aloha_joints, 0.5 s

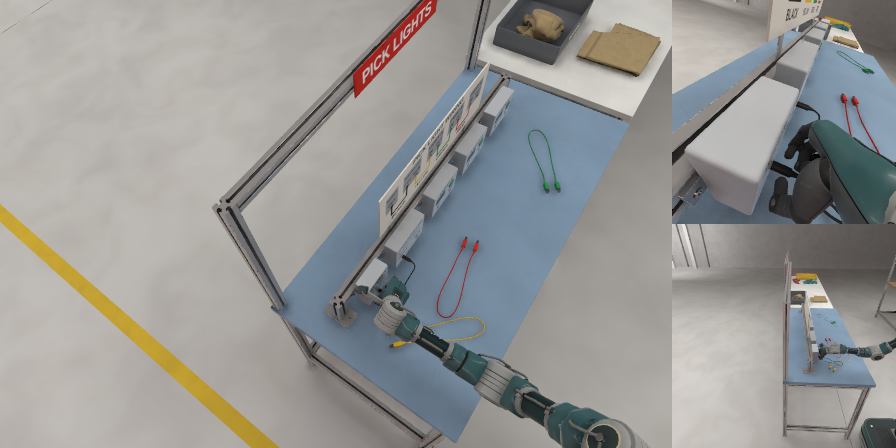R joints 34 13 -8 68 -24 -83 100, 672 -338 902, 39 -1 -92, -2 -100 0, 14, tips 16 27 107, 17 67 108, 7 44 71, -10 40 61, -21 39 57. Torso joints 797. Base. Camera 407 111 2252, 35 -37 -86, -82 -56 -9
[0.601, 0.220, -0.135, 1.185, -0.416, -1.443, 1.747, 0.14, 0.016, 0.027, 0.107, 0.017, 0.067, 0.108, 0.007, 0.044, 0.071, -0.010, 0.040, 0.061, -0.021, 0.039, 0.057, 0.797, 0.000, 0.000, 0.000]

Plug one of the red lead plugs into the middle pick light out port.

[0.495, 0.248, -0.100, 1.493, -0.400, -1.624, 1.654, 0.15, 0.016, 0.027, 0.106, 0.017, 0.068, 0.108, 0.006, 0.044, 0.074, -0.010, 0.040, 0.065, -0.021, 0.039, 0.059, 0.797, 0.000, 0.000, 0.000]
